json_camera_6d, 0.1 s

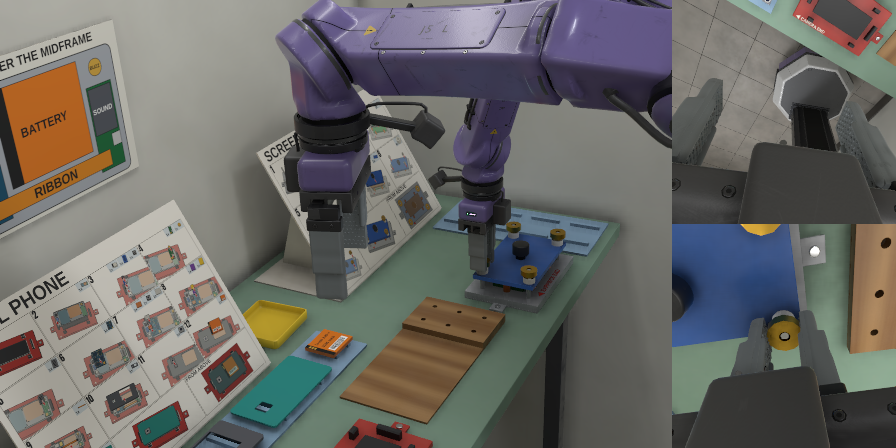R 252 61 1537, 7 90 43, -49 41 -77, 25. L 7 35 878, 7 90 43, 21 -43 88, 94. Base. Camera 803, -7 -90 -43
{"right": {"position": [0.252, 0.061, 1.537], "rotation": [0.871, 0.153, -0.468, -0.486, 0.409, -0.772], "gripper": 0.025}, "left": {"position": [0.007, 0.035, 0.878], "rotation": [-0.974, -0.027, 0.223, 0.213, -0.434, 0.876], "gripper": 0.094}, "base": [0.000, 0.000, 0.000]}

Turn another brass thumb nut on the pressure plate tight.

{"right": {"position": [0.252, 0.061, 1.537], "rotation": [0.871, 0.152, -0.466, -0.485, 0.409, -0.773], "gripper": 0.038}, "left": {"position": [0.007, 0.035, 0.878], "rotation": [-0.974, -0.028, 0.223, 0.213, -0.434, 0.876], "gripper": 0.094}, "base": [0.000, 0.000, 0.000]}
